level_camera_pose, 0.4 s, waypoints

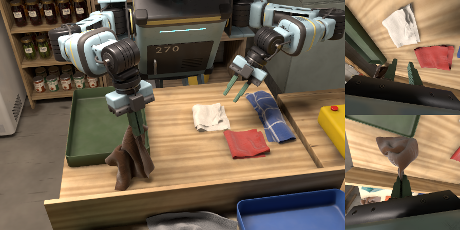R -100 628 731, 14 98 -16, 81 -2 58, 3. L 185 694 977, -52 81 -25, 79 35 -50, 29. Base. Camera 832, -1 62 78, 100 1 0
R475657433514598484581498558003 L546673494448581475579535450029 B500500500

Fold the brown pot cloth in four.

R484645439518597485577495564003 L545671490442576469569524432032
